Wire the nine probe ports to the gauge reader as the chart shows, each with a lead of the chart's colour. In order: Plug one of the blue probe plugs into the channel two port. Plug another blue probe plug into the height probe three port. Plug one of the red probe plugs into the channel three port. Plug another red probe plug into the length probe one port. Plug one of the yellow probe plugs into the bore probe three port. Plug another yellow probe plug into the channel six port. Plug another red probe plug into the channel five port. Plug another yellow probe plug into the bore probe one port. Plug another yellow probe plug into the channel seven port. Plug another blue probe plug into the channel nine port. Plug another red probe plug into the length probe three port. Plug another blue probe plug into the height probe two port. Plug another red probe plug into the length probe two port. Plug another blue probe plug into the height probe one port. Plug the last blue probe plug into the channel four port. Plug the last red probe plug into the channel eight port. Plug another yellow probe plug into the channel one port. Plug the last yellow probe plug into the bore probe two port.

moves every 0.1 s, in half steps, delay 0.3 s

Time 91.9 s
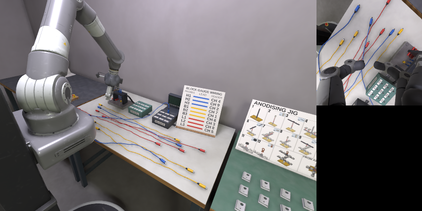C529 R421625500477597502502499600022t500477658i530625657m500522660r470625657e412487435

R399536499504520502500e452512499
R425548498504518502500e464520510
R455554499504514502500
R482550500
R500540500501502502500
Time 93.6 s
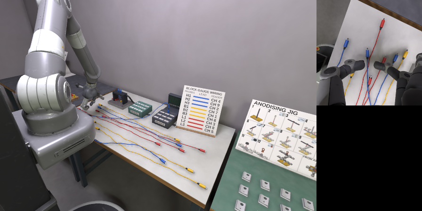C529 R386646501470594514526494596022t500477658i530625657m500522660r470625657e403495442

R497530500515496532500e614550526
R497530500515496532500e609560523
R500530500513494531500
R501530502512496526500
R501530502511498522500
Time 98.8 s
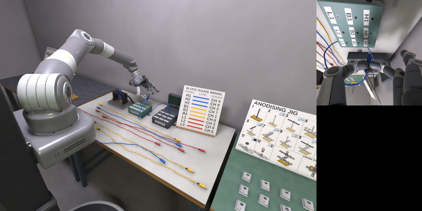C529 R488636524550583477553492584005t500483659i530595676m500511661r470595676e408539462

Ri500499501m500490494r500498501
hold
R500500500i500501500r500501500
hold
hold
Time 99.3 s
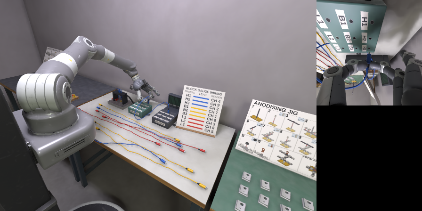C529 R489640524551583477552491585005t500483659i530593677m500511661r470593677e408541462

R501504502493502504500
R503508503485502507500
R504512505485500507500i500501499m500489493
R501510504490500506500i500500499m500490494
R498508501494500505500
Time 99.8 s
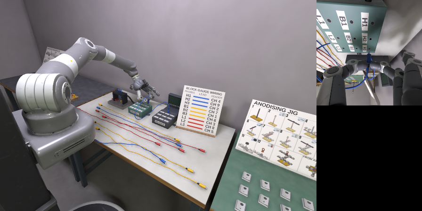C529 R489641524549583472553497585005t500483659i530594677m500511661r470594677e413545463

R503508500
R502508499
R500504500
R498504501
hold
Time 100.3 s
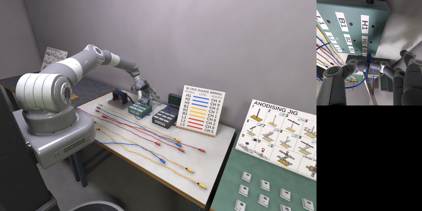C529 R489643524546583468553504585005t500483659i530594676m500512661r470594677e418551463

R497506500t500508495i500501500m500487493
Rt500509494m500485491
Rt500510493m500483490
Rt500512493m500482489
Rt500513492m500480487
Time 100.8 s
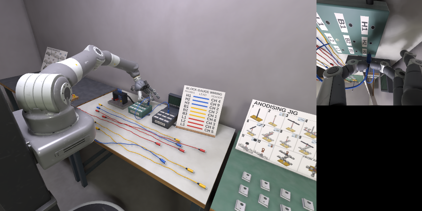C529 R489644525546583468553503585005t500483659i530595676m500512661r470594677e418551463

Rt500513491m500479486
hold
hold
R500502500506500510500
R500500500514502520500
R500498500517502523500t500512492i500499500m500480488
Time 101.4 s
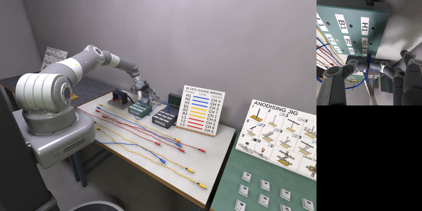C529 R489644525546583468553503585005t500483658i530595676m500512661r470594677e418551463

R497498503518500524500t500509495i500498501m500486492r500499500
R497500503518500524500t500506496m500490494
R499500498518500524500t500508495m500487493
R500500500518500524500t500509494i500501500m500485491r500501500
R502500499518500524500t500510493m500484490
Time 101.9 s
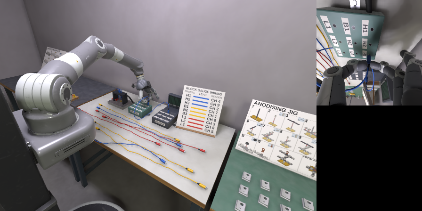C529 R488644525528594481553502585005t500483658i530594677m500512661r470593677e423537461

R503498497518500524500t500512493m500481488
R506498498518502524500t500513492m500479487
R504498499518502524500t500514492m500478486
R502498499520500523500
R502500499521498524500
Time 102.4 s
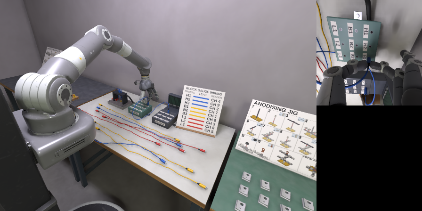C529 R487644525508600496553499585005t500483658i530595677m500511661r470594677e432527458

R503500497520498523500
R503502497512500514500
R498504501
R497504503501500502500
hold
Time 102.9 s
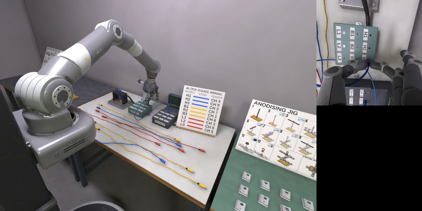C529 R488643525487598513553495585005t500483659i530595677m500511661r470594677e448520451

hold
R506504498t500517490m500475483r500501499
R506504498t500520487m500470478
R505508496
R503512497m500469477
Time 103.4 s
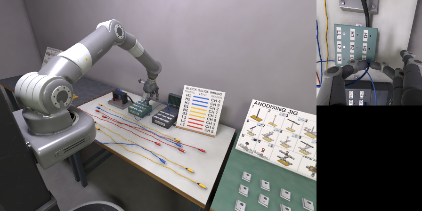C529 R488643525486598514553495585005t500483659i530595677m500511661r470594677e448520450

R502516499
R500520497
R500524497
R502524499
R500520497
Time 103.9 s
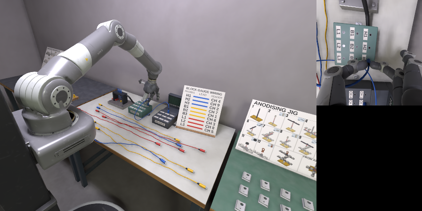C529 R488644525486598515553495585005t500484659i530595677m500512661r470595676e449520450

R500520497
hold
hold
R502514496
R502508496
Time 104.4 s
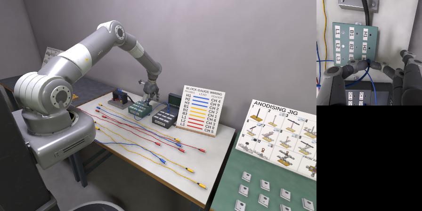C529 R488645525486598515553495585005t500484658i530595677m500512661r470595676e449521451

R502502496
R500496497
hold
R502496499
Rt500521486m500468476r500499500e493502504
hold
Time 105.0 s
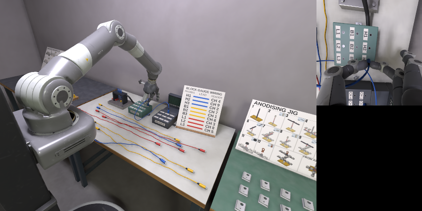C529 R488645525486598514553495585004t500484659i530595677m500512661r470595676e449520450

hold
R500498497r500501500
R500500497t500514490i500508496m500477483r500508496
Rt500502496i500517491m500495493r500520489
Rt500493500i500528482m500508498r500523486
R502500499t500492498m500510498r500520487
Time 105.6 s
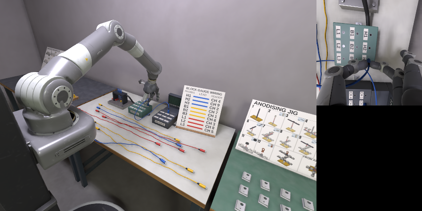C529 R488645525486598514553495585004t500484660i530595676m500512662r470595676e448520451

R502494499t500491499i500511491m500511500r500513490
R500478500t500496499i500504496m500505500
R499456498i500504496m500501501
R498432489497500497500r500504496
R498424473495500494500
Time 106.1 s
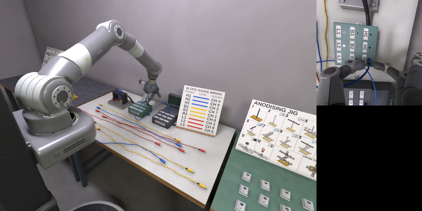C529 R488643525486598514553495585023t500476657i530620661m500522659r470622659e447519450

R500436442494500490500
R503458408492500488500
R501476391490500488500
R506486387488500486500i500505496
R506496387491500487500
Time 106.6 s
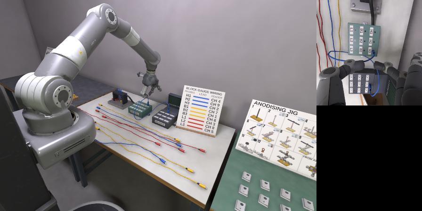C529 R488626512494599511553494585022t500476657i530621660m500521660r470622659e440501443

R506500387491500487500i500503497
R506504387490500488500e469466474
R509510387490500488500
R510514389490500488500
R513516389491500487500
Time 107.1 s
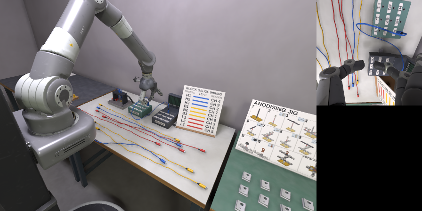C529 R490624484505600504552494585022t500476657i530625657m500521660r470622659e434488434

R516522389491500487500
R518528392491502487500
R523536401490502488500
R525540413491500489500
R528544434492500491500
